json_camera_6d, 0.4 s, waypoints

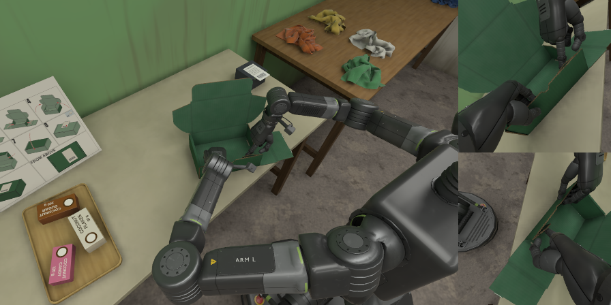R 152 -25 1038, 38 40 83, -84 52 14, 0, tips 36 80 86, 21 145 96, 5 41 64, -10 38 58, -21 38 54. L -38 56 976, -9 52 85, 2 86 -52, 0, tips 17 -45 123, 22 -58 125, 3 -53 125, -12 -50 121, -28 -52 110. Base. Camera 1644, 10 -60 -79
{"right": {"position": [0.152, -0.025, 1.038], "rotation": [0.377, 0.757, -0.534, -0.844, 0.518, 0.139], "gripper": 0.000, "thumb": [0.036, 0.080, 0.086], "index": [0.021, 0.145, 0.096], "middle": [0.005, 0.041, 0.064], "ring": [-0.010, 0.038, 0.058], "little": [-0.021, 0.038, 0.054]}, "left": {"position": [-0.038, 0.056, 0.976], "rotation": [0.995, 0.031, 0.092, 0.021, 0.856, -0.516], "gripper": 0.000, "thumb": [0.017, -0.045, 0.123], "index": [0.022, -0.058, 0.125], "middle": [0.003, -0.053, 0.125], "ring": [-0.012, -0.050, 0.121], "little": [-0.028, -0.052, 0.110]}, "base": [0.000, 0.000, 0.000]}

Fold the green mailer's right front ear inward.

{"right": {"position": [0.151, -0.025, 1.039], "rotation": [0.377, 0.757, -0.534, -0.843, 0.519, 0.139], "gripper": 0.000, "thumb": [0.038, 0.083, 0.086], "index": [0.040, 0.149, 0.087], "middle": [0.005, 0.040, 0.064], "ring": [-0.010, 0.037, 0.059], "little": [-0.020, 0.037, 0.055]}, "left": {"position": [-0.038, 0.065, 0.985], "rotation": [0.995, 0.029, 0.092, 0.024, 0.848, -0.529], "gripper": 0.000, "thumb": [0.021, -0.082, 0.100], "index": [0.020, -0.036, 0.115], "middle": [0.005, -0.042, 0.120], "ring": [-0.012, -0.046, 0.119], "little": [-0.028, -0.052, 0.110]}, "base": [0.000, 0.000, 0.000]}
